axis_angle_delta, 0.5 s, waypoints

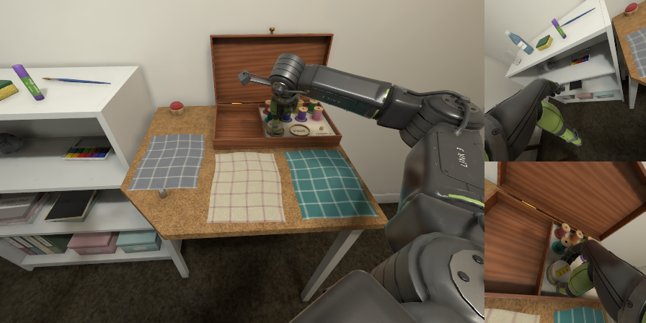R 524 -434 58, 1 0 -100, 70 -72 0, 41, tips 15 17 124, 24 74 125, 6 73 126, -10 43 56, -22 42 51. L 499 250 185, 0 0 -100, -100 0 0, 96, tips 15 12 123, 21 -106 124, 4 -106 125, -13 -107 122, -28 -104 102. Base. Head -31 43. Camera 92 -44 427, 62 -38 -68, -52 -85 0

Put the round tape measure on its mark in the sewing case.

right position: -0.1 -0.1 -0.9; gripper: 2.7; thumb: 0.1 1.8 -0.3; index: -0.1 -0.8 -0.1; middle: 0.0 -0.9 -0.2; ring: 0.0 0.0 0.0; little: 0.0 0.0 0.0
left position: 0.0 0.0 0.0; rotation: -1.00 0.06 -0.01 0.1
base: 0.0 0.0 0.0
